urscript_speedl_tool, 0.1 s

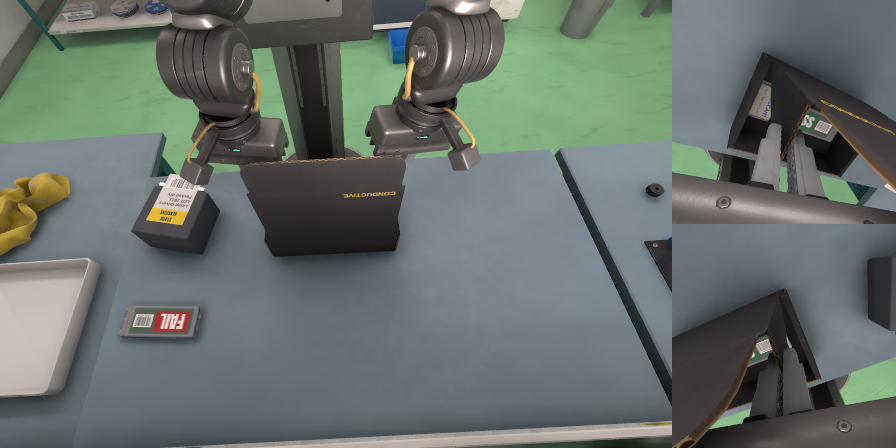R -141 418 304, 0 100 0, -99 0 14, 2. L 64 418 314, -21 98 -1, -94 -21 -26, 8. Base. Camera 614, -5 88 48, 100 5 0

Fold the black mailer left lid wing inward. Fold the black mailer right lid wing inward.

speedl(in_tool([-0.021, 0.010, 0.012, 0.02, 0.24, -0.04]), a=5) # right
rq_move(255) # right
speedl(in_tool([-0.025, 0.007, 0.005, -0.50, 0.05, 1.44]), a=5) # left
rq_move(176) # left
set_base([0.000, 0.000, 0.00])
